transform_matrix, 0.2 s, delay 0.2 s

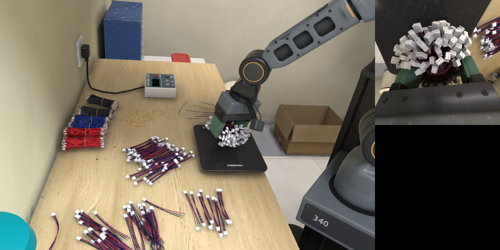R 175 -342 71, 8 -22 -97, 92 -37 16, 64. Camera 848 30 523, -69 -51 -51, -63 77 8
matrix: 0.393 0.916 0.077 0.175 0.902 -0.368 -0.225 -0.342 -0.177 0.158 -0.971 0.071; gripper: 0.064

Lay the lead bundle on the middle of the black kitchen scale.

matrix: 0.393 0.916 0.074 0.168 0.902 -0.369 -0.223 -0.339 -0.177 0.155 -0.972 0.052; gripper: 0.055
